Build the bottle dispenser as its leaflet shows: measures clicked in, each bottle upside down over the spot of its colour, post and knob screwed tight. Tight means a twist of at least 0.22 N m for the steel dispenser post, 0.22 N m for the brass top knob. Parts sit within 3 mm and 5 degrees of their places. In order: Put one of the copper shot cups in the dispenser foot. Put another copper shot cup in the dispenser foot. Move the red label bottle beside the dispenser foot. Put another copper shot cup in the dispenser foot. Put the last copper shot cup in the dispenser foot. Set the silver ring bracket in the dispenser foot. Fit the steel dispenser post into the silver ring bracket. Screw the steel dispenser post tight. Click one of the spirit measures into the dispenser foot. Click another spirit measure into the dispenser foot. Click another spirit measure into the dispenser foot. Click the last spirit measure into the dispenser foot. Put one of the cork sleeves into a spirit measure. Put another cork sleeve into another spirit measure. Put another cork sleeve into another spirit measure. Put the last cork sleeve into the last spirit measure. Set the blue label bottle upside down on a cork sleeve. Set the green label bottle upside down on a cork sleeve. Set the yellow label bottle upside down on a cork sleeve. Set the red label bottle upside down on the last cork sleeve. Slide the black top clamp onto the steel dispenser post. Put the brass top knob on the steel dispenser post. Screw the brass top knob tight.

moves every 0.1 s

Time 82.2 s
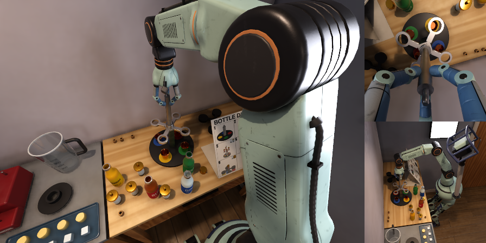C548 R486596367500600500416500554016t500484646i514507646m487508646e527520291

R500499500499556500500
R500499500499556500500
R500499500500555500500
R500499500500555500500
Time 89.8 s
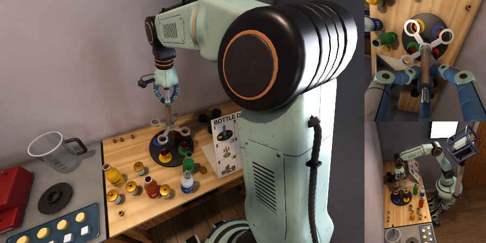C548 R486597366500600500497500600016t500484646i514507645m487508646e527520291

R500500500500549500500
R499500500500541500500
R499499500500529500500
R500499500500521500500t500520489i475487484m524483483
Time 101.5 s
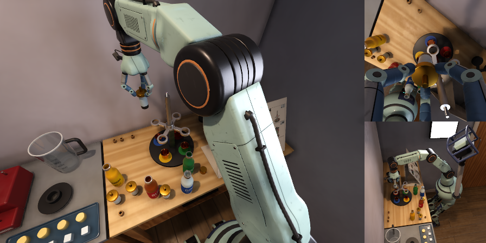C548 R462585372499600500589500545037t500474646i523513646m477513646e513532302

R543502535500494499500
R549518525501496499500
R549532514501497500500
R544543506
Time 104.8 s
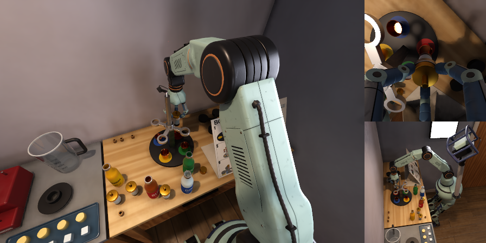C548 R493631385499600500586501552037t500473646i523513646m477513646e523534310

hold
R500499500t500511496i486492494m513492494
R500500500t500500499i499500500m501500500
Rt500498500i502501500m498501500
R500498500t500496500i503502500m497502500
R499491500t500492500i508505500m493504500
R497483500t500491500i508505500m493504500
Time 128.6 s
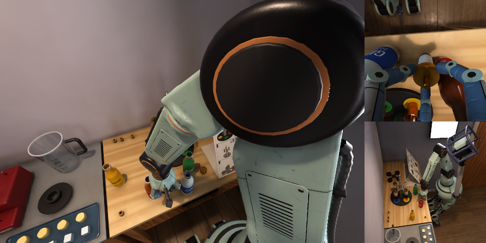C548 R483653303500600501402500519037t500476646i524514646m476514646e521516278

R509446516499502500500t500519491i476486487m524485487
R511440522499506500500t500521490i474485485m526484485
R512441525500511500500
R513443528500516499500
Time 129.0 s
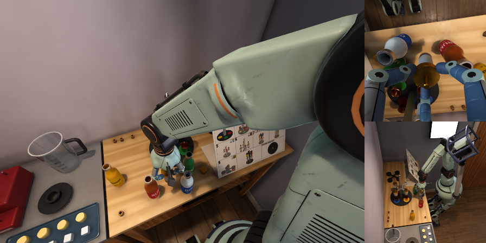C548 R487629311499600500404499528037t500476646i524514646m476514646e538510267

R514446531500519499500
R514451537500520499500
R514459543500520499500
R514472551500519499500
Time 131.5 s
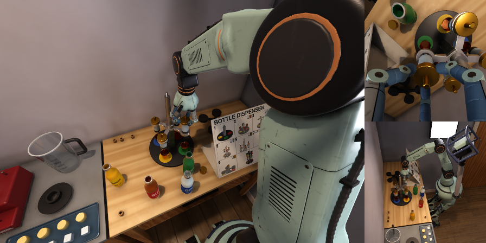C548 R504616358500600501437499578037t500475646i524514646m476514646e534516285

R500511500
R500523501
R500530501
R500530500t500517493i479488490m522488490
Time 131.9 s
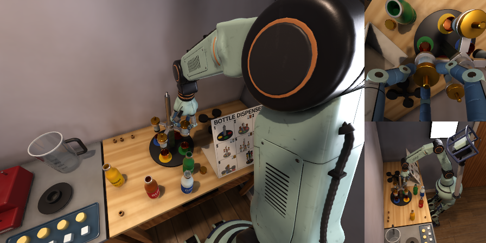C548 R504624359500600501437499578037t500475646i524514646m476514646e532518288

R500524499t500519491i476487487m524486487
R500514500t500521490i474485485m527485485
R501509500t500519492i477487488m524486488
R501506500t500514494i481490491m519489491
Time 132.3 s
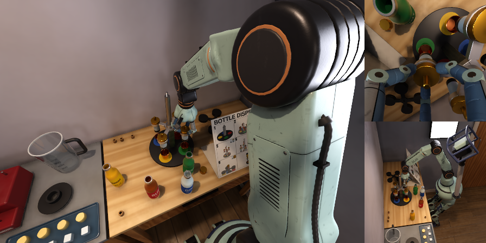C548 R504631359500600501437499578037t500476646i524514646m476514646e531520292

hold
Rt500517493i478488490m522488490
R500500500t500519492i476487488m524486488
R500498500t500521490i473485485m526485485
hold
Rt500515494i480489491m520488491
Rt500517493i478488490m521487490
Rt500519492i476487488m524486488
Rt500515494i480489491m520489491
Rt500505498i493496498m507496498
R500500500t500499500i501500500m499500500
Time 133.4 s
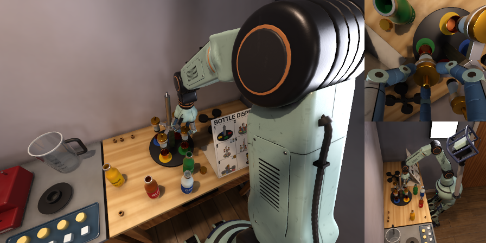C548 R504631359500600501437499578039t500475646i525514646m476515647e531519292

R500500500t500497500i503502500m497501500
R500498500t500495500i504503500m496502500
R500491500t500491500i506504500m494503500
R499482499t500493500i504502500m496502500
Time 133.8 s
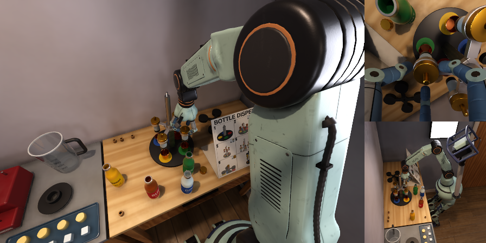C548 R504629359500600501437499578051t500467647i530517646m471517647e531519291

R494468495i502501500
R488456490500499500500
R478452483500497500500
R468458474499493500500
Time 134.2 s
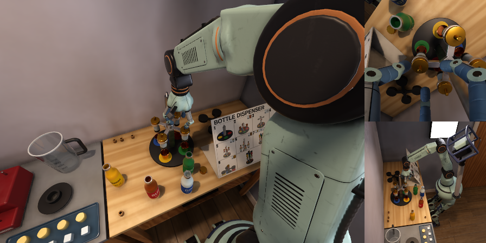C548 R497610353500600502435498576054t500465646i531518646m470518647e533515282

R461473465499488500500
R458489458499484500500
R459504453499481500500
R461515451499480500500
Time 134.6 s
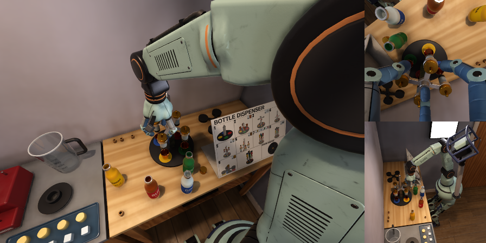C548 R479607334500600502418499557054t500465646i531518646m470518647e533513274

R463523451499479500500
R465528452499479501500
R465533453499479501500
R466535456499479501500
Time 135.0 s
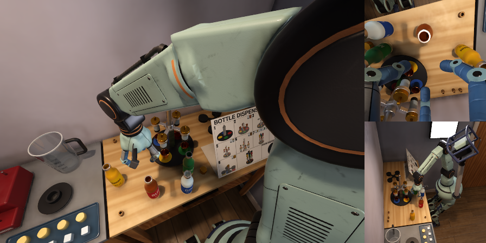C548 R463619314500600501405500530054t500465646i531518646m470518647e528513273

R466538458499479501500
R467541460499479500500
R467543461499479500500
R467545463499480501500
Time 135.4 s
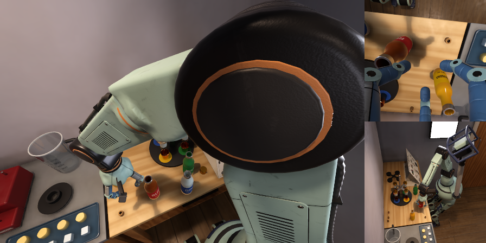C548 R449637297500600501400500499054t500465646i531518646m470518647e514518274

R470549467499482501500
R474552471500486501500
R479554477500491501500
R486551484499496501500
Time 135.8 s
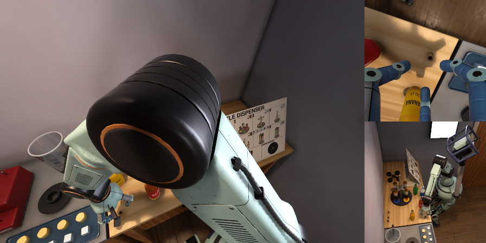C547 R438658286500600501402501481054t500465646i531518646m470518647e495528275

R493539492499498501500
R498525497
R500513499
hold
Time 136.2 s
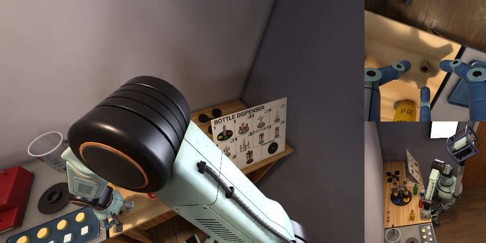C548 R437668284500600500402500480054t500465646i531518646m470518647e487535276

hold
hold
R500508500t500505500i496498500m505497500
R500515500
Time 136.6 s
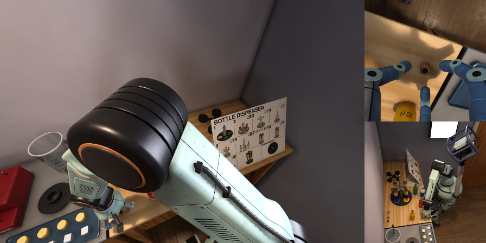C548 R437670284500600500402500480050t500468646i529517646m472516647e487536276

R500516501t500505500i496498500
R500512500t500505500i496498500m505497500
R500507500t500504500i496498500
Rt500501500i499499500m501500500
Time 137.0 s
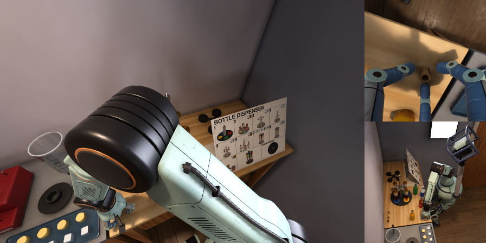C548 R437674285500600500402500480039t500473646i525514646m477513647e484539277

Rt500505498i493496498m507496497
Rt500501500i498499500m501500500
Rt500503499i496498498m505497498
Rt500502501i498499501m502499501
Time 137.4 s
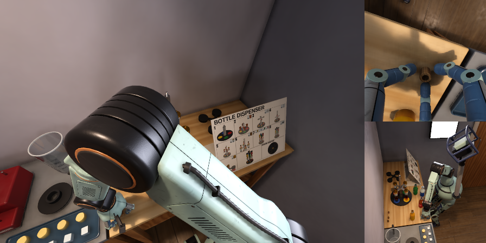C548 R437674285499600500402499480031t500476646i521512645m481512645e484539277

Rt500503501
Rt500503501i498499501m502499501
Rt500504500i497498500m503498500
Rt500505500i496498500m504498500
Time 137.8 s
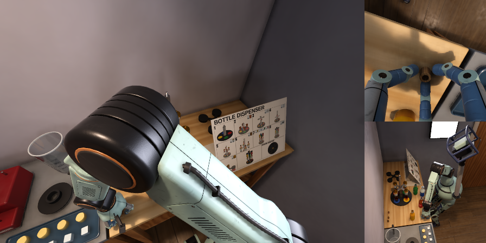C548 R437674285499600500402499480024t500480646i518511646m483510646e484539277

Rt500505500i496498500m504498500
Rt500505500i496498500m503498500
Rt500505500i496498500m504497500
Rt500505500i496498500
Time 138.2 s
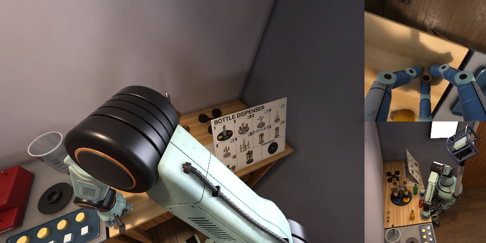C548 R437674285499600500402499480016t500485647i515509647m487508647e484539277

Rt500502499i498498499m502499499
Rt500506496i492495495m508495495
Rt500511493i486491491m514492491
Rt500513493i484491490m516491490
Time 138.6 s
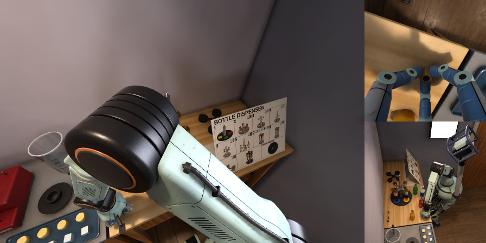C548 R437674285499600500402500480013t500487646i513508646m488507646e484539277

R500498500t500512494i485491491m515492491
R501490501
R502480504500501500500
R506465513500505500500
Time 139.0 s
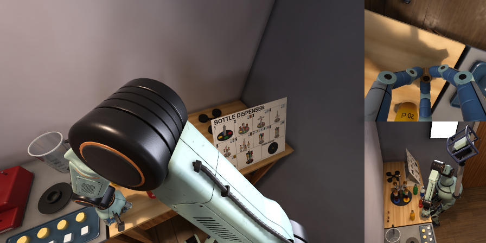C548 R438668286499600500402499482013t500487646i513508646m488507646e487536277

R511453524500511500500
R516451533500519500500
R520453539500525499500
R522454540500528499500
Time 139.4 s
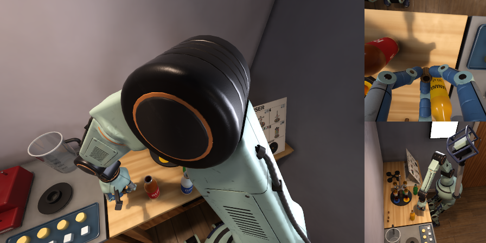C548 R445647301499600500401499512013t500487646i513508646m488507646e502525278

R523454540500528499500
R525456541500529499500
R527458543500529499500
R530465545500527499500
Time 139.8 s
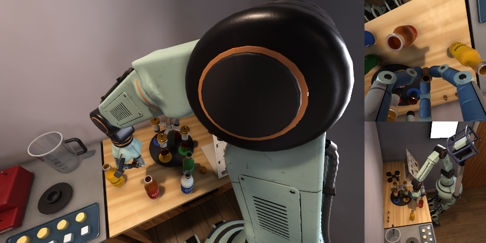C548 R457628318499600500415499552013t500487646i513508646m488507646e517518279

R532471548501524499500
R535478550501517500500
R536484551500509500500
R533493547500503499500
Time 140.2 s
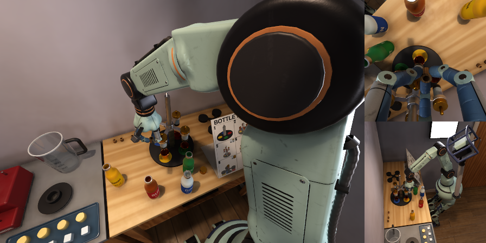C548 R472619340499600500428499569013t500487646i513508646m488507646e524517282

R528500540
R517504525
R506504510
R501503502
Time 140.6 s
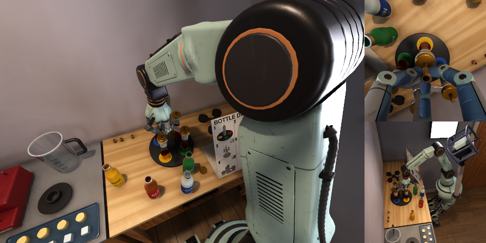C548 R478620349499600500428500569013t500487646i513508646m488507646e525518286

hold
hold
hold
R500502499
R501504499500500501500
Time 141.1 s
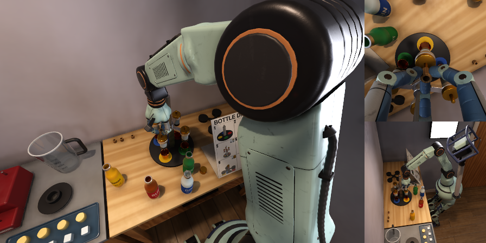C548 R478621348500600500428499569013t500487646i513508646m488507646e525519286

R501505500
R501504500
R500503500
R500502500
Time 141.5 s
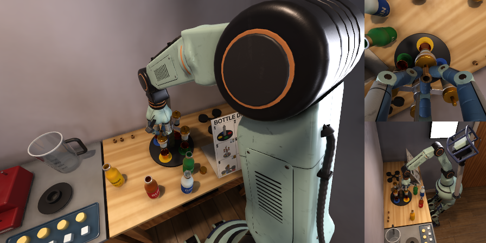C548 R479623348499600500428499569013t500487646i513508646m488507646e525519287

hold
hold
hold
R500506500
R500512500499500500500
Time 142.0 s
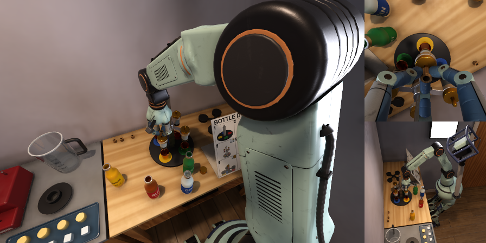C548 R479624348499600500428499569013t500487646i513508646m488507646e524519287

R500511501
R500508501
hold
hold
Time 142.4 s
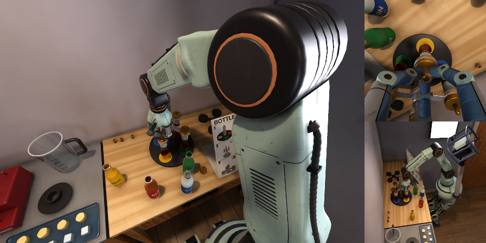C548 R479627349499600499428500569012t500487646i513508646m488507645e523520289

hold
Rt500508496i488494494m512495494
R500499500t500503499i496498498m504498498
Rt500499500i501500500m499500500
R500497500t500497500i503501500m497501500
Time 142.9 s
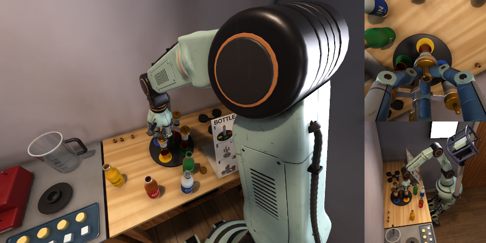C548 R479627349499600499428500569015t500486646i514508646m487508646e523520289

R498491500t500495500i504502500m496502500
R495484501t500489500i509505500m491505500
R485482505500501500500i506504500
R473486509501503500500t500494500
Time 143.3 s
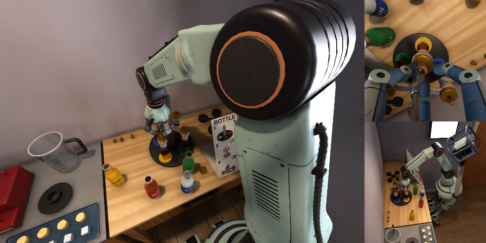C547 R476621350499600500428499570032t500476646i521512646m480511646e523520288

R460499517501508500500
R451513524502513501500
R450525528502515501500i500500501m500500501
R453532531502515501500
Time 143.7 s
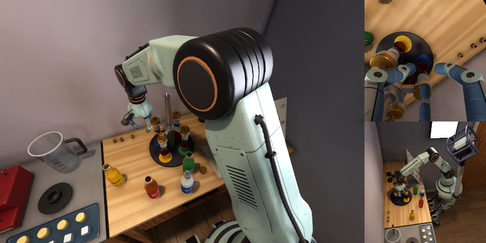C548 R457625359499600502441498580036t500474646i522513646m477513646e511530298

R457538532503515502500
R461543531503513502500
R463547530502509501500
R465549528502504501500
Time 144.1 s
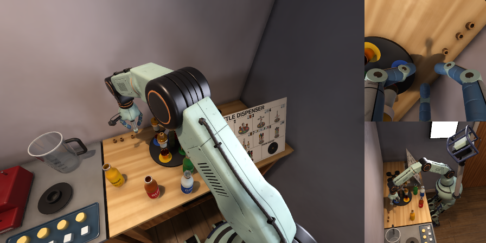C548 R439643373499600504456496590036t500474646i522513647m477513647e496551310

R469552526
R474553523
R483543516
R492530508
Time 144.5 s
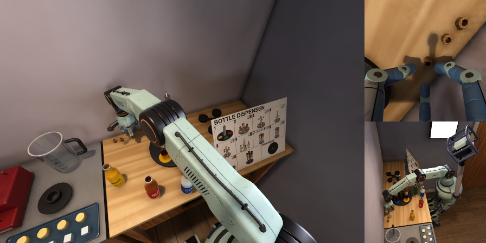C548 R428664382499600505457495590036t500474646i522513647m477513647e487577317

R497515503
hold
hold
hold
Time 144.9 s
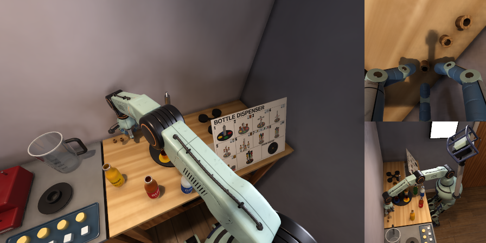C548 R427667383498600506457494590036t500474646i522513647m477513647e486581318

R500508501
R500515501
R500516500
R500512500
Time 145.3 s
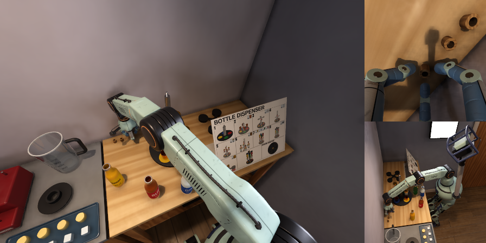C548 R427672383498600506457494590036t500474646i522513647m477513647e486583319

R501507500
hold
R500500500
hold
Rt500504501i495497500m505497500
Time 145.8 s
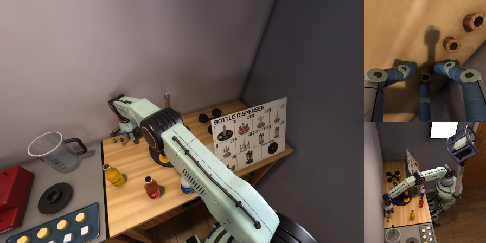C548 R428674383498600506457494590036t500474646i522513647m477513647e485584319

hold
Rt500505500i495497499m505497499
Rt500506500i495497500m505497500
Rt500506500i495497500m505498500
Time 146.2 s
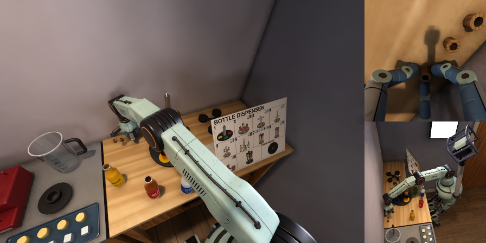C548 R427674383498600506457494590023t500480647i517510647m483509647e485584319

Rt500505500i496497500m505498500
Rt500506500i495497500m505497500
Rt500504500i499499500m503498500
Rt500505497i493496496m507496496
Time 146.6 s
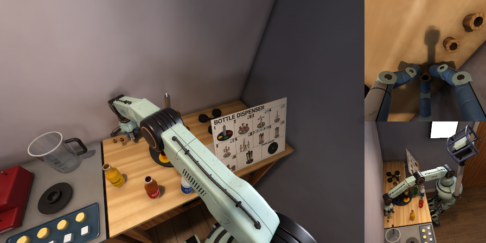C548 R427674383498600506457494590015t500485648i514508648m486508648e485584319

Rt500510494i487492492m513493492
R500499500t500513493i482490489m517490489
R500493499t500513493m516491490
R502485498
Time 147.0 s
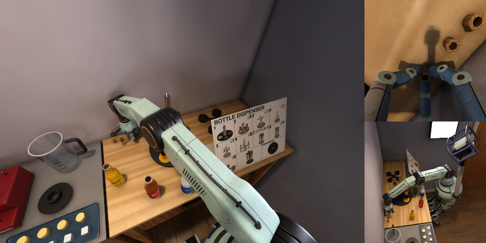C548 R428673382498600506457494590013t500485646i512507647m488507646e486583319

R508471492i484491490m515491491
R515458485
R523451476
R529451470499501500500
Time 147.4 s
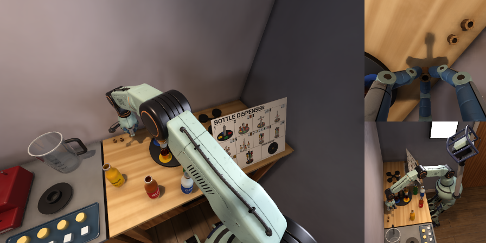C548 R434657376497600506457493590012t500486646i512507646m488507646e491562314

R533454465
R535457463499502499500
R536459463499502499500
R537459463499502499500
